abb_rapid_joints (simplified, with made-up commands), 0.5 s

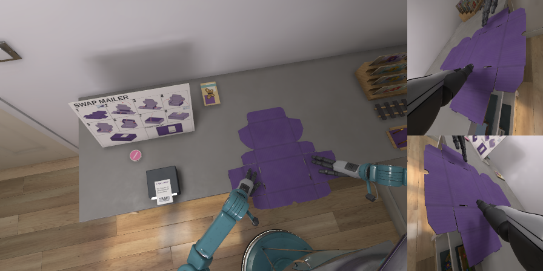R joints 83 74 -82 141 57 -60 39, 412 -220 818, -7 -5 -100, 84 54 -8, 30, tips 55 104 75, 27 143 97, 5 153 102. L joints 47 47 -34 127 60 -83 8, 461 178 816, -6 6 -100, -68 73 8, 27, tips 55 -104 74, 27 -144 97, 2 -149 108. Torso joints 184. Base. Camera 386 373 1812, 34 -11 -93, -31 -95 0
T_ROB_R: MoveAbsJ [82.6,74.4,-81.7,141.1,56.6,-60.5,39.4], v10, fine, tool0;
T_ROB_R: g_MoveTo 29.6;
T_ROB_R: Set_thumb [55.4,103.8,74.7];
T_ROB_R: Set_index [26.7,143.4,97.1];
T_ROB_R: Set_middle [5.1,153.4,102.2];
T_ROB_L: MoveAbsJ [47.0,47.2,-34.0,127.2,59.7,-83.2,7.9], v10, fine, tool0;
T_ROB_L: g_MoveTo 27.0;
T_ROB_L: Set_thumb [55.2,-104.1,74.3];
T_ROB_L: Set_index [26.7,-143.5,96.7];
T_ROB_L: Set_middle [2.2,-148.6,107.7];
Set_torso [183.6];
Set_base [0.0,0.0,0.0];

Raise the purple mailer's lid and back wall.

T_ROB_R: MoveAbsJ [83.4,74.6,-81.0,140.8,58.6,-60.8,38.3], v20, fine, tool0;
T_ROB_R: g_MoveTo 29.4;
T_ROB_R: Set_thumb [55.5,104.2,74.9];
T_ROB_R: Set_index [26.7,143.3,97.2];
T_ROB_R: Set_middle [4.0,153.4,102.3];
T_ROB_L: MoveAbsJ [48.0,47.1,-33.8,127.5,60.7,-84.5,8.3], v20, fine, tool0;
T_ROB_L: g_MoveTo 28.7;
T_ROB_L: Set_thumb [55.0,-104.3,74.0];
T_ROB_L: Set_index [26.5,-143.5,96.4];
T_ROB_L: Set_middle [4.5,-154.4,100.9];
Set_base [0.0,-0.1,0.0];
